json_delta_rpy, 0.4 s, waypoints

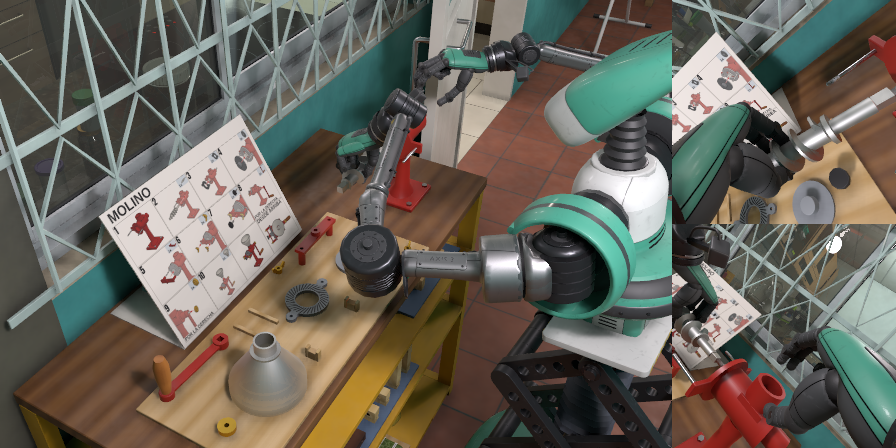R 517 -177 284, 46 39 -80, 61 52 60, 50, tips 15 15 124, 24 79 125, 6 80 125, -10 40 66, -21 39 59. L 536 69 187, -1 -1 -100, -99 -13 1, 1, tips 13 -37 123, 24 -53 125, 1 -52 125, -10 -43 56, -22 -42 51. Base. Camera -166 1081 1024, 47 -63 -62, -80 -60 0

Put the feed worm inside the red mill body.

{"right": {"position": {"x": -0.6, "y": -0.4, "z": 0.3}, "thumb": {"thumb_x": 0.1, "thumb_y": -0.3, "thumb_z": 0.0}, "index": {"index_x": 0.0, "index_y": 0.2, "index_z": 0.0}, "middle": {"middle_x": 0.0, "middle_y": 0.2, "middle_z": 0.0}, "ring": {"ring_x": 0.0, "ring_y": 0.1, "ring_z": 0.2}, "little": {"little_x": 0.2, "little_y": 0.0, "little_z": -0.2}}, "left": {"position": {"x": -1.2, "y": -11.0, "z": -5.1}, "rotation": {"roll": 9.3, "pitch": 1.3, "yaw": 0.2}, "grip": 0.00, "thumb": {"thumb_x": -1.6, "thumb_y": -27.2, "thumb_z": -12.0}, "index": {"index_x": -4.0, "index_y": 16.0, "index_z": -7.0}, "middle": {"middle_x": 3.2, "middle_y": 13.1, "middle_z": -6.8}, "ring": {"ring_x": -0.3, "ring_y": 0.8, "ring_z": -0.1}, "little": {"little_x": 0.4, "little_y": 0.0, "little_z": -0.1}}, "base": {"forward": -0.1, "left": -0.2, "turn_left": 0.0}}
